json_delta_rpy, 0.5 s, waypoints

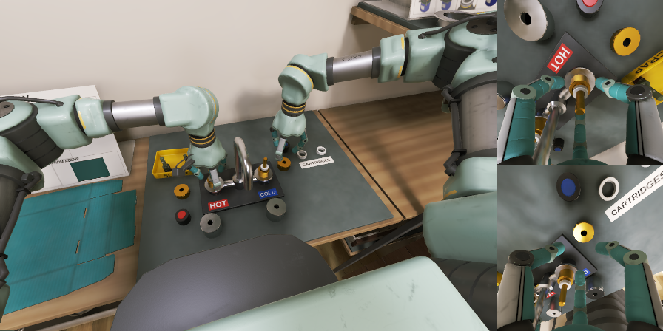R 494 -238 992, 0 1 -100, -94 -34 0, 54, tips 0 -35 147, 30 17 147, -30 18 146. L 454 -1 980, 0 0 -100, 34 94 0, 54, tips 0 34 146, 31 -17 147, -30 -17 146. Base. Head -14 51. Camera 101 -21 1446, 61 -16 -78, -25 -97 0

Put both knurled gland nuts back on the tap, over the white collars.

{"right": {"position": {"x": 3.3, "y": -6.2, "z": -13.8}, "thumb": {"thumb_x": 0.0, "thumb_y": -0.1, "thumb_z": 0.0}, "index": {"index_x": 0.1, "index_y": 0.1, "index_z": -0.1}, "middle": {"middle_x": -0.2, "middle_y": 0.0, "middle_z": -0.1}}, "left": {"position": {"x": 1.1, "y": 4.5, "z": 52.5}, "rotation": {"roll": 0.1, "pitch": 0.1, "yaw": 3.9}, "thumb": {"thumb_x": 0.0, "thumb_y": 0.3, "thumb_z": 0.1}, "index": {"index_x": 0.7, "index_y": -0.3, "index_z": -0.1}, "middle": {"middle_x": -0.1, "middle_y": -0.2, "middle_z": -0.1}}, "base": {"forward": -0.1, "left": 0.0, "turn_left": 0.0}, "head": {"pan": 0.1, "tilt": 0.0}}
